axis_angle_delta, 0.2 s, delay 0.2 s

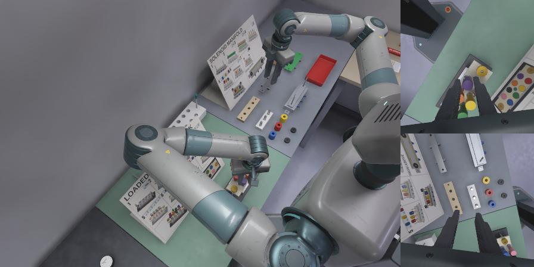R 499 -352 283, -1 0 -100, -96 29 1, 35. L 311 16 126, 0 0 -100, 63 77 0, 28. Base. Camera 153 405 1095, 38 -37 -85, -71 -70 -1

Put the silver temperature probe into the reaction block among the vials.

right position: 9.2 7.4 -3.8; rotation: 0.01 -0.03 1.00 10.1
left position: 3.3 4.5 6.6; rotation: -0.93 0.37 0.01 0.1
base: 0.0 0.0 0.0
